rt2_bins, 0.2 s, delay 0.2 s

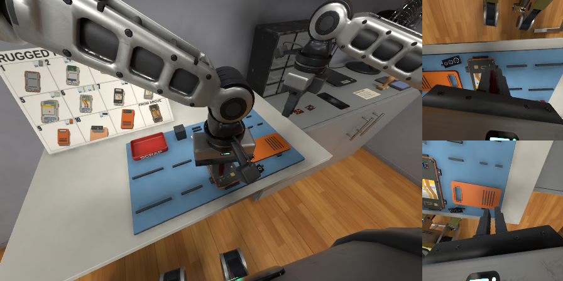R 408 -328 140, 0 0 -100, 50 -86 0, 11. L 295 -91 83, 0 0 -100, 12 99 0, 12. Base. Head -15 47. Camera 117 -20 406, 65 -17 -74, -26 -97 0

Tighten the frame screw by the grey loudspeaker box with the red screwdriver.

0 128 128 128 128 128 128 230 128 128 124 127 128 151 255 128 128 128 128 128
